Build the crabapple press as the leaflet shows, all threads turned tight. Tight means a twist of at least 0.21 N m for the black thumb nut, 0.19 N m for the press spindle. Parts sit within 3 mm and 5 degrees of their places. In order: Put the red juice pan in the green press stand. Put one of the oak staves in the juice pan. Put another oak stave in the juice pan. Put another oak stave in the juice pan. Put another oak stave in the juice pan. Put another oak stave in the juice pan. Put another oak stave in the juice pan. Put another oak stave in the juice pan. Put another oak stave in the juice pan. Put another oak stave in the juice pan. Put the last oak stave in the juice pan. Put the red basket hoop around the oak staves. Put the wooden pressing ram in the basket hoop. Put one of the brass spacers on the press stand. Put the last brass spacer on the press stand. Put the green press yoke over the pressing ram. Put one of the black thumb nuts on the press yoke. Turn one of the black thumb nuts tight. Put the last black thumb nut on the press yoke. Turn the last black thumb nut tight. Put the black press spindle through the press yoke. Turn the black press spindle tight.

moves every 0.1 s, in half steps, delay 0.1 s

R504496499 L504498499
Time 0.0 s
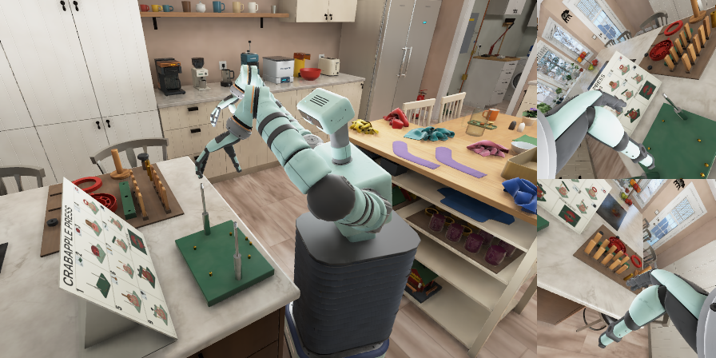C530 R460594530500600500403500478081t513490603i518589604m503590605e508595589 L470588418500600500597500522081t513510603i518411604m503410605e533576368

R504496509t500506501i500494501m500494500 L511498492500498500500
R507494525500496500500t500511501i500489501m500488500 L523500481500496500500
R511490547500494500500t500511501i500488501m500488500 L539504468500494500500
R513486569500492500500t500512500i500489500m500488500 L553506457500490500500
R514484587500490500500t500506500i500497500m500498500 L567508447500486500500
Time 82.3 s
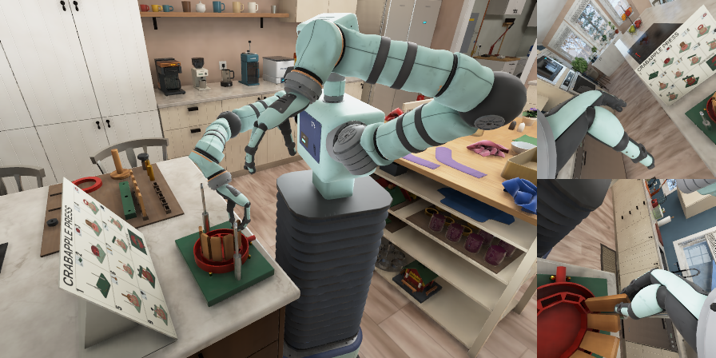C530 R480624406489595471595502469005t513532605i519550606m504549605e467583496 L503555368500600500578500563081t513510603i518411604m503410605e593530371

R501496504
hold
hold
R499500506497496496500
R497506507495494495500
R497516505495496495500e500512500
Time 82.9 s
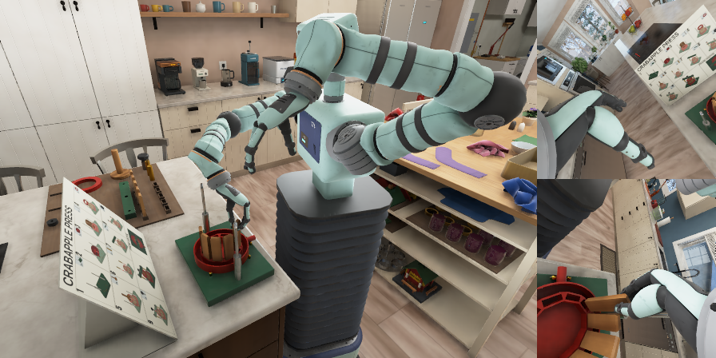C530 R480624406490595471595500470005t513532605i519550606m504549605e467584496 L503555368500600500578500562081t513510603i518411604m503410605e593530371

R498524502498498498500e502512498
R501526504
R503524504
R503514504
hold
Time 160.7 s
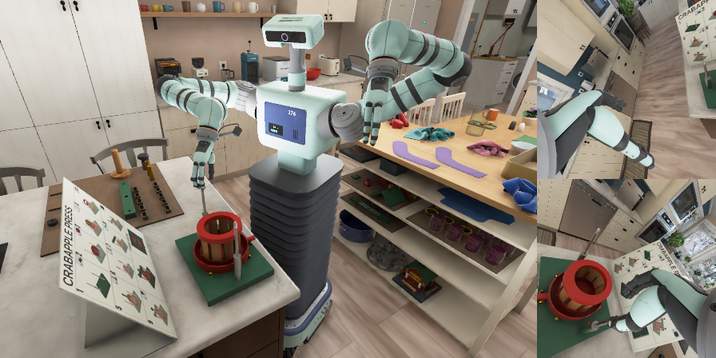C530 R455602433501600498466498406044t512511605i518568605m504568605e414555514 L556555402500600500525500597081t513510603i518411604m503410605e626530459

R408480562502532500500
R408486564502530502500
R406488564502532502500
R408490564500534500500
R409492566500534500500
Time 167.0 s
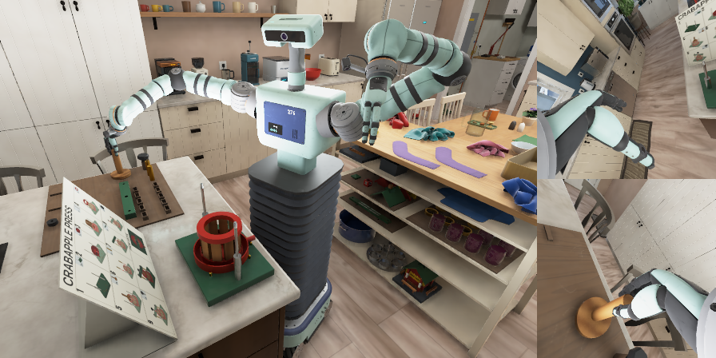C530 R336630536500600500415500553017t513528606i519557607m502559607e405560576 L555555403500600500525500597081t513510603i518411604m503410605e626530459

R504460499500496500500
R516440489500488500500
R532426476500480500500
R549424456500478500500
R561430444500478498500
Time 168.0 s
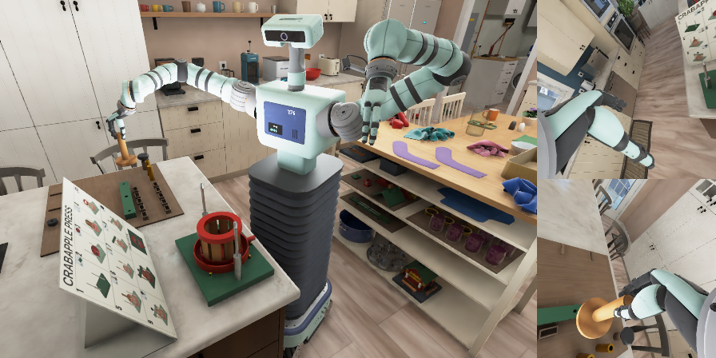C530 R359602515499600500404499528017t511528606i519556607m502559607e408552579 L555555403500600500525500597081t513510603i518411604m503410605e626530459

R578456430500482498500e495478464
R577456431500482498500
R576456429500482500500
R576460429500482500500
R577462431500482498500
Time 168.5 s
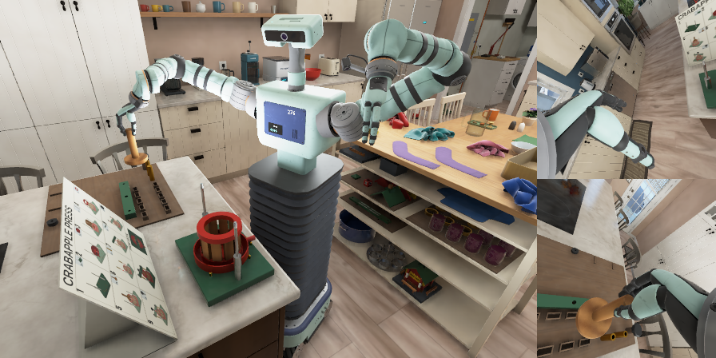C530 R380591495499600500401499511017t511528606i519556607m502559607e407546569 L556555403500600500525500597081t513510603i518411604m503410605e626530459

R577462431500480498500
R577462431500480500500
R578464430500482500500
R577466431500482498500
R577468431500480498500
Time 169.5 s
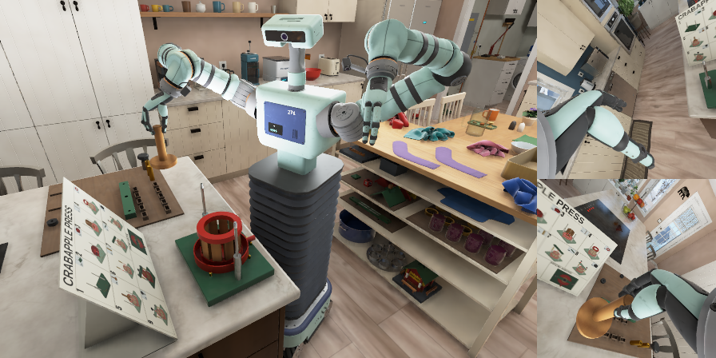C530 R422574456500600501403500476017t511528606i519556607m502559607e414532533 L556555403500600500525500597081t513510603i518411604m503410605e626530459

R578478430498480500500e537498428
R578478430498480500500e541504425
R576480429498480500500
R576482429498480498500
R577486431498480498500
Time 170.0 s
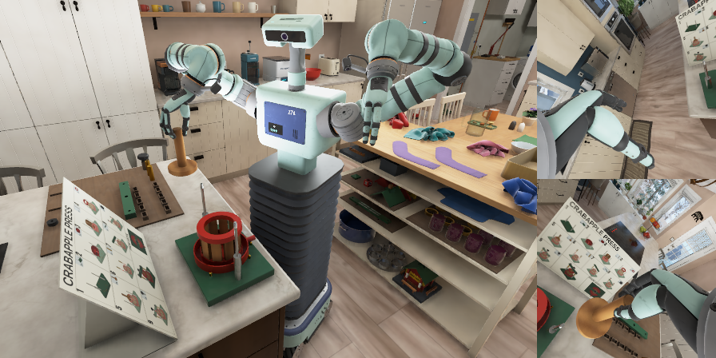C530 R443569435500600501409500458017t511528606i519556607m502559607e426531512 L556555402500600500525500597081t513510603i518411604m503410605e626530459

R577494431498480500500
R575510431498476500500
R571530436498474500500
R557556449496472499500e523558451
R543578459496472499500e505570462
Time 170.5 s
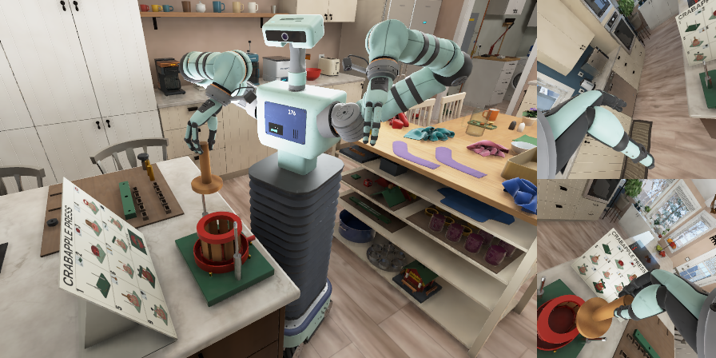C530 R464573416500600501421500439017t511528606i519556607m503559607e442536495 L556555402500600500525500597081t513510603i518411604m503410605e626530459

R524586477498476500500
R510580490498482500500
R504560499498488498500
R501540504
R499520504500498500500
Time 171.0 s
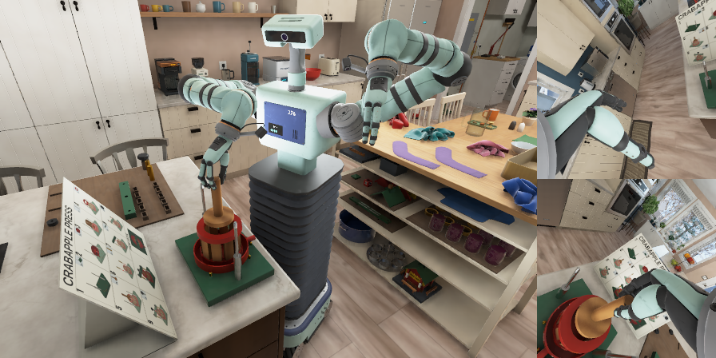C530 R470594411500600500432500426017t511528606i519556607m503560607e441551489 L556555402500600500525500597081t513510603i518411604m503410605e626530459

hold
hold
hold
hold
hold
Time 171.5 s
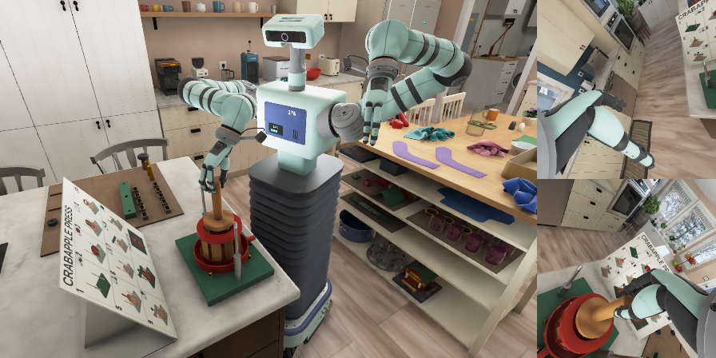C530 R470596411500600500433500426017t510528606i519556607m503560607e440553489 L556555402500600500525500597081t513510603i518411604m503410605e626530459

R499496506
R497496507
hold
hold
R501506504500500498500
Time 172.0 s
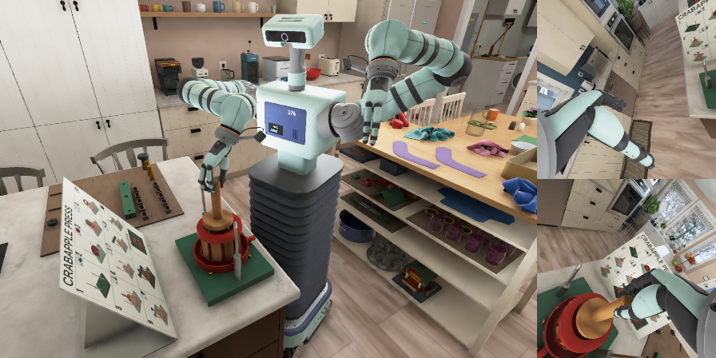C530 R469596411500600500433500426017t510528606i519556607m503560607e440553489 L556555403500600500525500597081t513510603i518411604m503410605e626530459

R501516506
R499522506498500498500
R499524504
R500530502
R500540502
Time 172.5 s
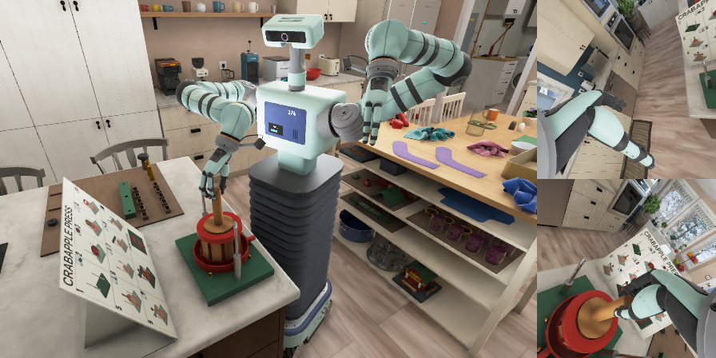C530 R469602411501600499433500426017t510528606i519556607m503560607e438556489 L556555403500600500525500597081t513510603i518411604m503410605e626530459

R498556502
R498564502
R499560504
R499552504
R499542504
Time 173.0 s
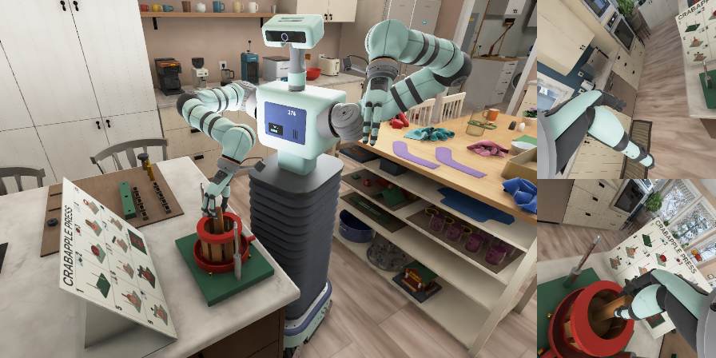C530 R469618411501600499433500426017t510528606i519556607m503560607e438565488 L556555402500600500525500597081t513510603i518411604m503410605e626530459

R501532504
R501516504
R500502502
hold
hold
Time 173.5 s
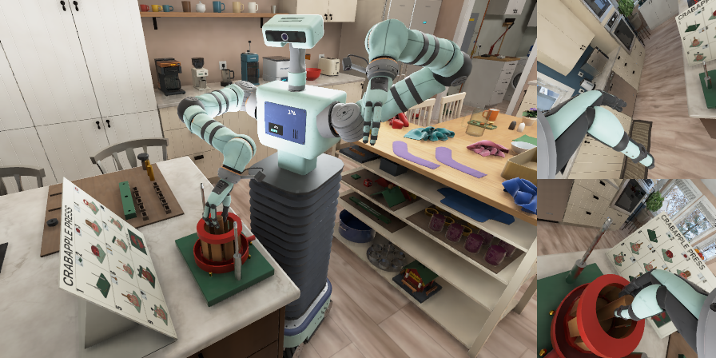C530 R469624411501600499433500426017t510528606i519556607m502560607e438569488 L556555403500600500525500597081t513510603i518411604m503410605e626530459

Rt497494499i500507500m500506500
Rt497491499i500508500m500509500
Rt499491499m500509500
Rt499489499i500508500m500509500
R499496504t499491499i499503499m500504499
Rt499496499m501501499
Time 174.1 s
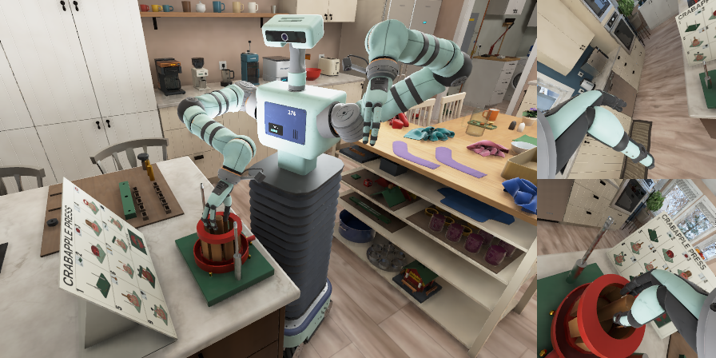C530 R469624411501600499433500426035t508519605i519564607m502569607e438569488 L556555402500600500525500597081t513510603i518411604m503410605e626530459

Rt499501499
Rm501499499
hold
Rt500502500
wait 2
R501478504t505495501m500497500
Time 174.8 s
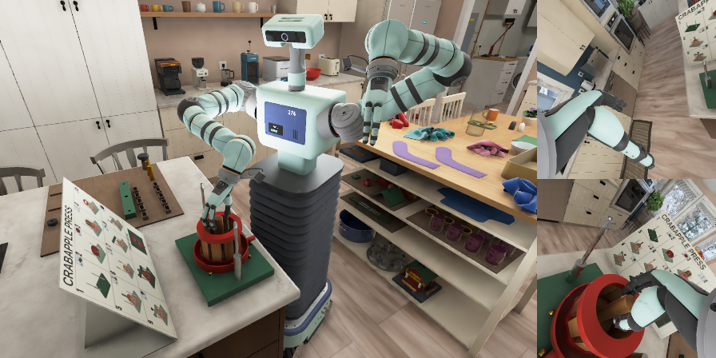C530 R469624411501600499433500426038t507517604i518565606m504570605e438569488 L556555402500600500525500597081t513510603i518411604m503410605e626530459

R499456504
R496432509500506500500
R491418516500514502500t502498500
R474416535500522502500
R458424557500526502500
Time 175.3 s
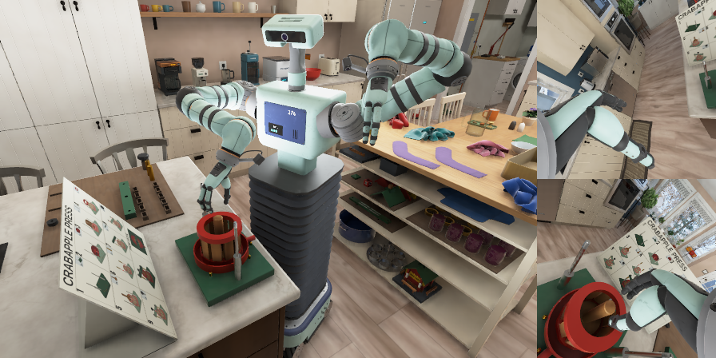C530 R468611412501600499429500430041t512513605i518565606m504567606e437561489 L556555402500600500525500597081t513510603i518411604m503410605e626530459

R443442574500526502500
R433464586501524504500
R429482591501520504500
R429494591502518502500e445482565
R429500591502518502500
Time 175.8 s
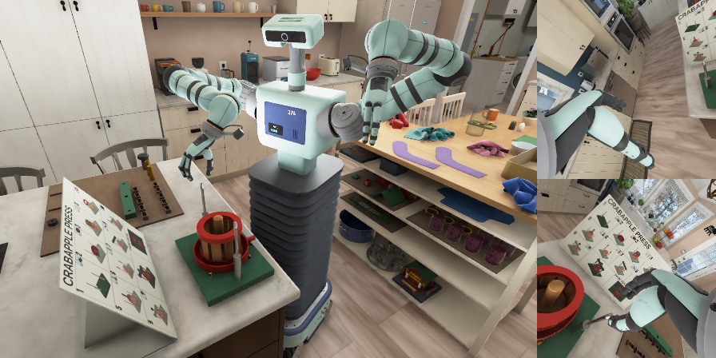C530 R451598434498600498415497448041t512512605i518565606m504567606e425546503 L556555403500600500525500597081t513510603i518411604m503410605e626530459

R429504591502520502500
R431508590502520502500
R431510590500520502500
R429512591500520502500
R429516591502520502500e467506584
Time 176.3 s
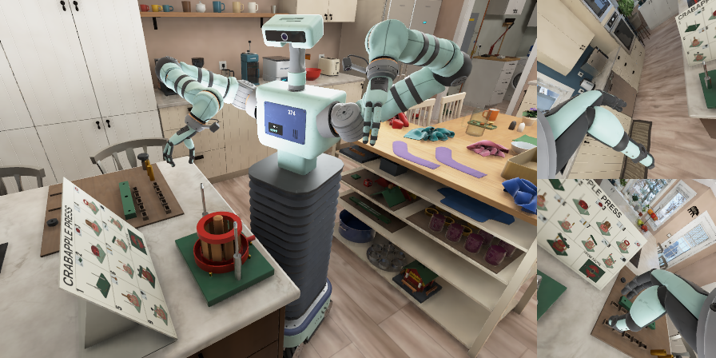C530 R432600457496600498407496464041t512512605i518565606m504567606e413543524 L556555403500600500525500597081t513510603i518411604m503410605e626530459

R429520591503520504500e471514583
R429520591503520504500
R431524588500520502500
R433526588500520502500
R433526588500518502500
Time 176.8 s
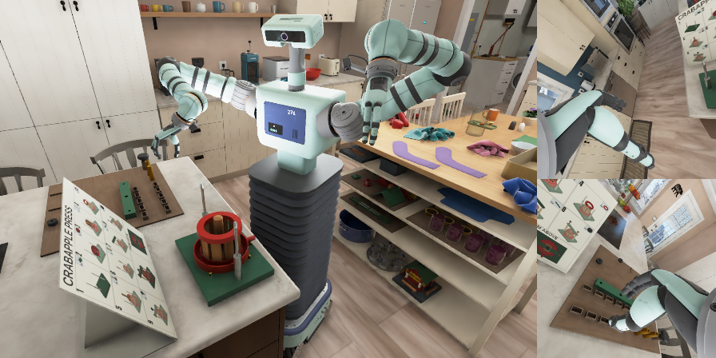C530 R415605478494600499402494480041t512512605i518565606m504567606e405546548 L556555403500600500525500597081t513510603i518411604m503410605e626530459

R435528586500518502500
R435532586501520504500
R437534585503518504500
R436534583500516502500
R438534583500516502500
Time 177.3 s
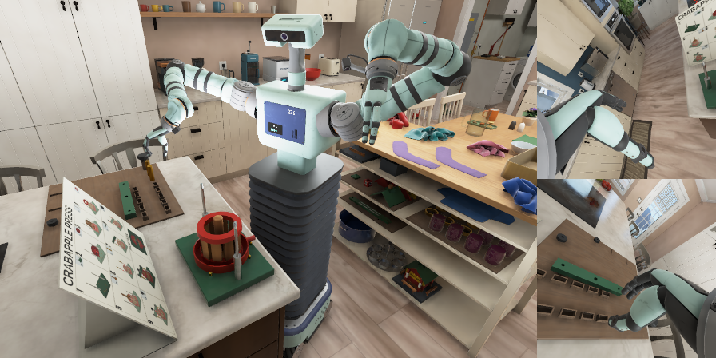C530 R394615504492600501400492498041t512512605i518565606m504567606e406551572 L556555403500600500525500597081t513510603i518411604m503410605e626530459

R438540581501516504500
R439546579501518504500
R446556571500520502500
R454564559498522502500
R472566538499520504500
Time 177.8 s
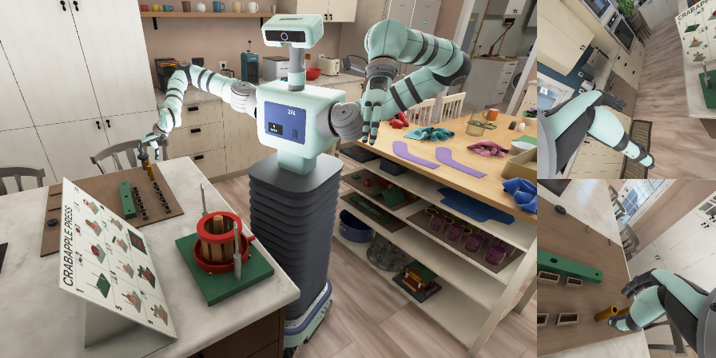C530 R378629525491600502402491515041t512512605i518565606m504567606e411555587 L556555403500600500525500597081t513510603i518411604m503410605e626530459

R489564516501514504500
R497552505500508502500
R500538502
R502518502500500500500
hold
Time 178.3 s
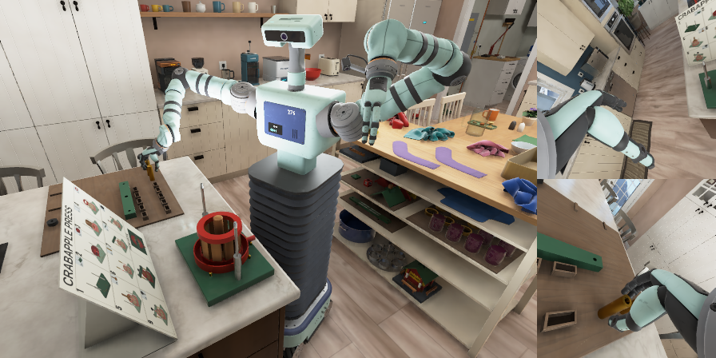C530 R375644528489599503404489525041t512512605i518565606m504567606e408560583 L555555403500600500525500597081t513510603i518411604m503410605e626530459

R504498501
hold
Rt501507500i500494500m500494500
Rt501511501i501494501m499494502
Rt501513501i501494501m499493501
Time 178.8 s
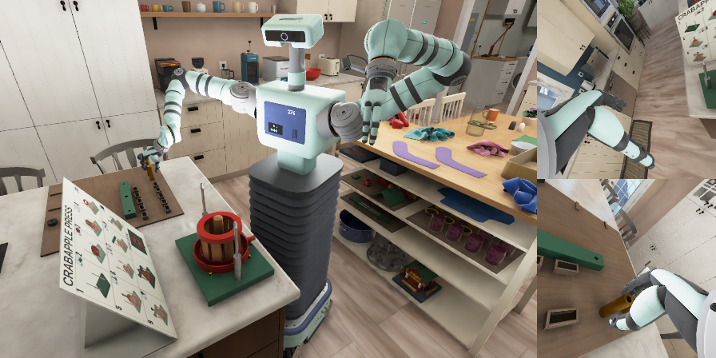C530 R375645528489599503404489524036t513515605i518563606m504564606e407561582 L556555403500600500525500597081t513510603i518411604m503410605e626530459

Rt501513500i500493500m500492500
Rt502515498i500491499m500490498
Ri499490498m500490498
Rt501512497i499491498m500491498
Rt501518495i499490498m501490497
